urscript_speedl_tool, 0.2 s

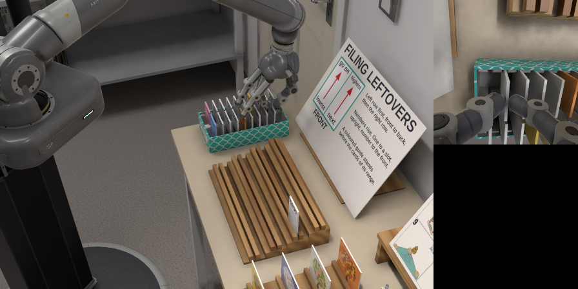R 111 1052 1353, -12 99 -4, -95 -13 -27, 3, tips 0 -13 176, 30 100 175, 0 13 178, -30 94 177. Base. Camera 1946, -3 67 75, 100 5 0

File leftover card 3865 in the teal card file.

speedl(in_tool([0.052, 0.023, -0.107, 0.00, 0.00, 0.00]), a=5)
rq_move(238)
set_thumb([0.000, -0.010, 0.000])
set_index([0.000, 0.018, -0.010])
set_middle([0.000, 0.014, -0.001])
set_ring([0.000, 0.023, -0.010])
set_base([0.000, 0.000, 0.00])
